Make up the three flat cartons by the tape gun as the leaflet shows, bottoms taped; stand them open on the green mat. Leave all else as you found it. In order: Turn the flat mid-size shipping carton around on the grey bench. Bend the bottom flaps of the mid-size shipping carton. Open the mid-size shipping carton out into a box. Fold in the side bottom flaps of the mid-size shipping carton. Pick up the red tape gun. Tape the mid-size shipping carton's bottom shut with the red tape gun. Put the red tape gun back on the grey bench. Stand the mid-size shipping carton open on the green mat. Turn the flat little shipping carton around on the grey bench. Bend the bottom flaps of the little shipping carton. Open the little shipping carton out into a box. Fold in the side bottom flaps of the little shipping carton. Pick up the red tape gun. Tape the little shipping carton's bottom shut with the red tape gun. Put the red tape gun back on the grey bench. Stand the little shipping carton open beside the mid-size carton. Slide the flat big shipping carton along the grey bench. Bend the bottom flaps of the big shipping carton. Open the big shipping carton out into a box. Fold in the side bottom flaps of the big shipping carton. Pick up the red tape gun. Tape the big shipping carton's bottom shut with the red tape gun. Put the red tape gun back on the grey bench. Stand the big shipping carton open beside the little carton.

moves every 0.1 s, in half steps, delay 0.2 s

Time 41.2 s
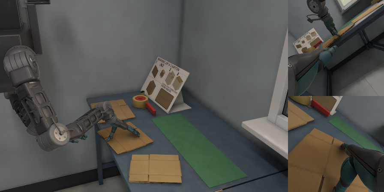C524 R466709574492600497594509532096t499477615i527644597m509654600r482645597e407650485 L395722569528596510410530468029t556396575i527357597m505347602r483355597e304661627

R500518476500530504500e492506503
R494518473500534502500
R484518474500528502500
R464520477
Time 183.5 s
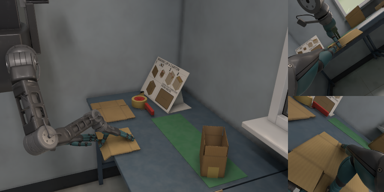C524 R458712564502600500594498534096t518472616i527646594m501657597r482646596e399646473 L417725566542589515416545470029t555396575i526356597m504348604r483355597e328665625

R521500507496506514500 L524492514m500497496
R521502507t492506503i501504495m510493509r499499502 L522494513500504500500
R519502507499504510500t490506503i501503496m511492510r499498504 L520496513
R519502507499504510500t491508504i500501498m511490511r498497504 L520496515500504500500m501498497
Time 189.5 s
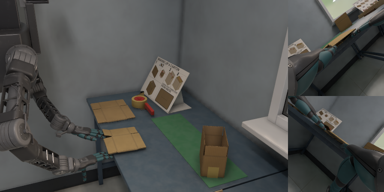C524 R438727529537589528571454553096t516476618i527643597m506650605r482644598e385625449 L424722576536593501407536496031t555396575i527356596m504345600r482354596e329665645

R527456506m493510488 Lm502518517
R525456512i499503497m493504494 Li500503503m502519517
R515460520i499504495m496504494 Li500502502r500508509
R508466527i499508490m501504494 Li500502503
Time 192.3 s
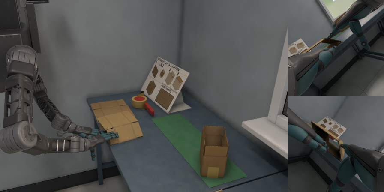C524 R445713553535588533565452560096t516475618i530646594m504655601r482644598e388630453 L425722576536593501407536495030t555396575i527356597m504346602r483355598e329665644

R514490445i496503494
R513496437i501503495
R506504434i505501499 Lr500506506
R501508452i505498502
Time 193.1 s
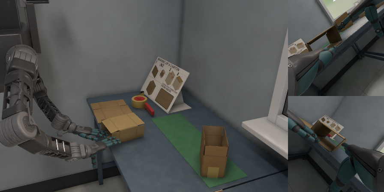C524 R449712537534588532564453561096t516475618i527647592m504655601r482644598e391618447 L425722576536593501407536495030t555396575i527357597m504347602r483356598e329665645

hold
R487502494
R461502480 Lr500505505
R437502474 Lm506521518r500504505
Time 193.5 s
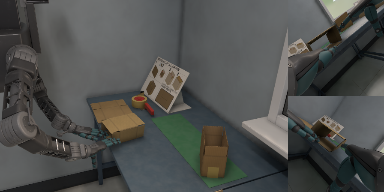C524 R449712537534588532564453561096t516475618i526643597m504655601r482644598e391618447 L425722576536593501407536495030t555396575i527357597m504347602r482355598e329665645

R430502496
R440502525 Lr500504504
R450500553e476532509 Li500503504m506522519r501505505
R462500565e475544517 Lr500506506
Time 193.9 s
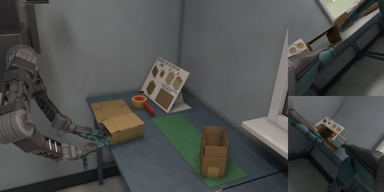C524 R437712536534588532564453561096t516475618i526643597m504655601r482644598e390615445 L425722576536593501407536495030t555396575i526357596m504346601r482355597e329665645

R478498567 Lr500504504
R495496560 Li500502503r500504504
R510492544 Lr500504503
R516484527 Li499503504r500504503
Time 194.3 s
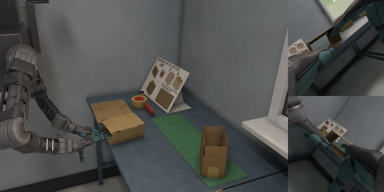C524 R432712549534588532564453561096t516475618i526643597m504655601r482644598e385623448 L425722576536593502407536495030t555396575i527357598m505347602r483356599e329665644

R512476512 Li499505506r500504503
R504472503 Li499502502r499503502
R498470500 Li499506506m505521517r499502501
R498472498m500504495 Li500501501r499501499
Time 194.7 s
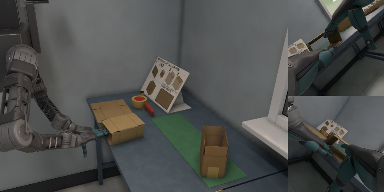C524 R435708554534588532564453561096t516475618i526643597m504655601r482644598e385627451 L425722576536593501407536495029t555396575i527357598m505347603r483356599e329665644

R498482498r500501499 L486526496500500516500i500501500r500500498
R494496497 L491522495500494516500i500500499m505520516r500499497
R489512494 L499510490500482516500i500500499r499498496
R481522489m499504494 L506496487500474516500i500500498m504519516r499498495
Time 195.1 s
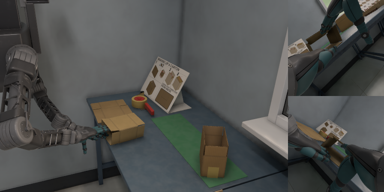C524 R435703554534588532564453561096t516475618i526643597m505655601r483645598e387623449 L425722576536593502407536494029t555396575i527358599m505348603r483356599e329665644

R472524482m499504494 L506478489500480514500m502518515r499496494
R468520481m500503495 L503468494500490512500m501515512r500499498
R479512489m501501499 L500480498i500498498m500509507r501501502
Rm501500501 L498496498499498506500m500502502
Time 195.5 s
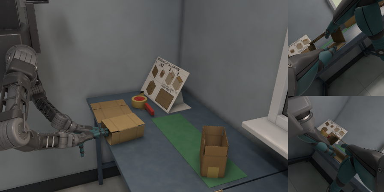C524 R431707552534588532564453561096t516475618i526643597m504658597r482645597e384624449 L427717574532595506407532481023t555396575i527359598m509358613r482353594e330666636

Rm500499501 L500502500m499498499
Rm500499502 Lm499497498
Rm500500499 Lm497487487
Rm500501499 Lm496484484
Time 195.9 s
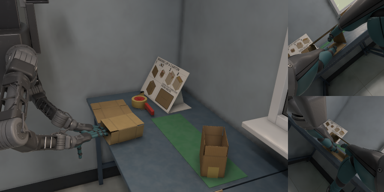C524 R429708551534588532564453561096t516475618i526643597m504655600r482645597e383624448 L426716574529595506407530479023t555396575i527357597m509360615r483355597e330666635

Rm500498502 Lm496489489
Lm498497497
Lm500501502
hold
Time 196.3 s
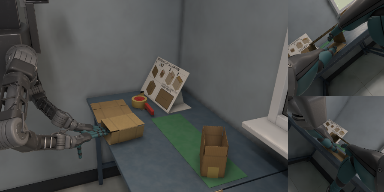C524 R429708551534588532564453561096t516475618i526643597m504655601r482645597e383624448 L426716574529596506407529479031t555396575i527357597m504345600r483355597e330666635

hold
Lm500499499
L500500500
R501502490 L492498497m500499498e501502504
R506506460 L468492483e488502502
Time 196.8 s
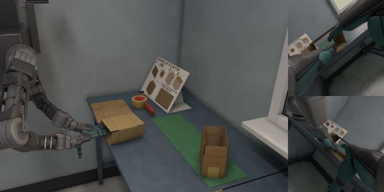C524 R429708551534588532564453561096t516475618i526643597m504654602r482645597e383624448 L426716574528596506407529479030t555396575i527357597m505346601r483355597e330666635

R512508433498502502500 L448490472498500502500
R519506426493508503500 L440500467493498505500m500499498
R524500435489516506500 L447514474485492508500m500499498
R530492448480526513500 L458532484476488515500m500498497
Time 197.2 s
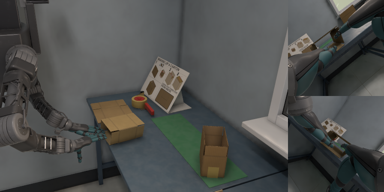C524 R431709541534589531565454560096t516475618i526643597m504654602r482645597e386618446 L419714570528596505406528479029t555396575i527357597m505348604r483355597e327666635

R533486452473536518500 L465544489467484519500
R535482457469540520500 L471550492465482521500m500497496
R532480462468540522500 L471552492465482521500
R532476464472538524500 L469552491467482519500e482498501
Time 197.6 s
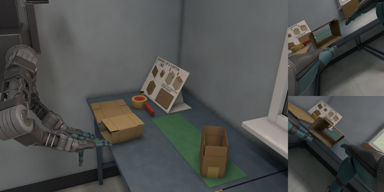C524 R437708529528595510581470550096t516475618i526643597m504654602r482645597e392610444 L410722566517598488407512466029t555396575i527357597m505349605r483355597e320666633

R533472467474536528500 L467546493467482515500
R535468471475534533500 L461540490470480514500
R535462479479534535500 L455534489474480512500
R537456485484534538500 L449524486478480511500
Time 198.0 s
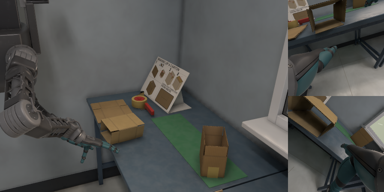C524 R443702521509599485595496530096t516475618i526643597m504654602r482645597e398607445 L402732563508594466412490453029t555396575i527357597m505349605r483355597e316665633

R537448493492532539500 L447510486483478508500
R540440506502530541500 L444494486487476504500
R540434516514526541500 L444480486494478501500e451484487
R538434528529518535500 L447466488500480498500e453484489
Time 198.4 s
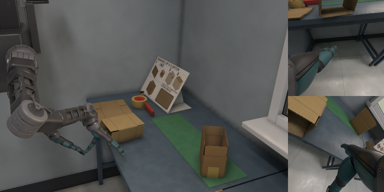C524 R450692518477595478597524506096t516475618i526643597m504654602r482645597e402608447 L392735560508588453422476442029t555396575i527357597m505349605r483355597e307664631

R537436536539512526500 L458454494503482492500
R530444541545508521500 L472446498502486488500
R524454546550504518500 L487442504500488486500
R518468545553502508500e494468489 L504442511496490483500
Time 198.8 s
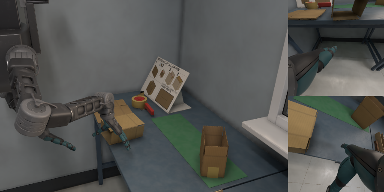C524 R457678525454589503589546503096t516475618i526643597m504654602r482645597e406607448 L382727558517587455430479432029t555396575i527357597m505349605r483355597e297660628

R512480542555502500500 L518442517493492481500
R504494539555502498500 L531444523489494478500
R499504536555502500500 L542448529485494476500e503502537
R496516530554502502500 L554452532479492475500e510506540
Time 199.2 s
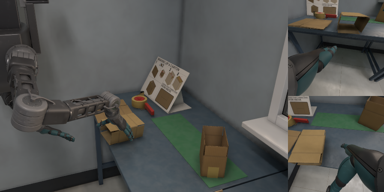C524 R460672535450579536587546520096t516475618i526643597m504654602r482645597e405602446 L384714560532582453432485428029t555396575i527357597m505349605r483355597e291658630

R492524527554504502500 L563456536473492476500
R484532524553508500500 L573458537469494475500
R479540521551510497500 L579460542465492475500
R475546519551514495500 L585464543463492476500e530510531
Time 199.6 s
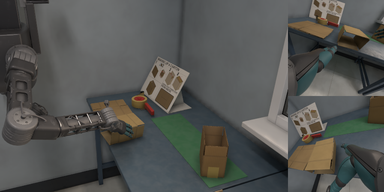C524 R459674542450558564587536535096t516475618i526643597m504654602r482645597e395615447 L397704567548567443434485427029t555396575i527357597m505349605r483355597e292658638

R473548516549514497500 L589466543461490478500e537512526
R474552514546514501500 L593468544461490480500
R474554514546516503500 L595470544458490482500
R472554512546518503500 L595470544456490481500e530512476
